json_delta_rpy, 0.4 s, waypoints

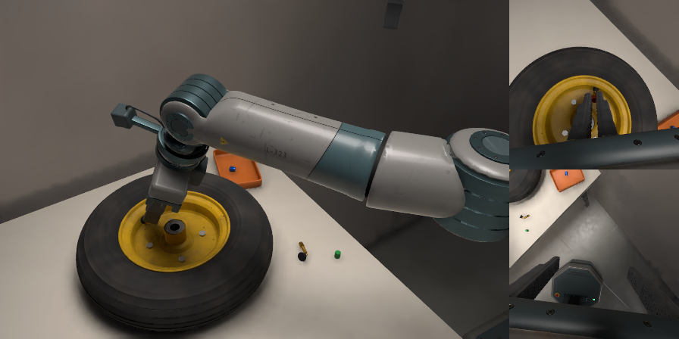R 629 -100 330, 0 0 -100, 0 -100 0, 128. L 938 281 89, 40 -11 -91, 22 -95 21, 9. Camera 616 775 654, 22 -73 -64, -95 -30 1

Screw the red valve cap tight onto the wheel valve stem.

{"right": {"position": {"x": -0.1, "y": 0.3, "z": 0.1}, "rotation": {"roll": 0.0, "pitch": -0.1, "yaw": 0.0}}, "left": {"position": {"x": 0.8, "y": 1.2, "z": 1.3}, "rotation": {"roll": 4.5, "pitch": -1.2, "yaw": -10.0}, "grip": 0.05}}
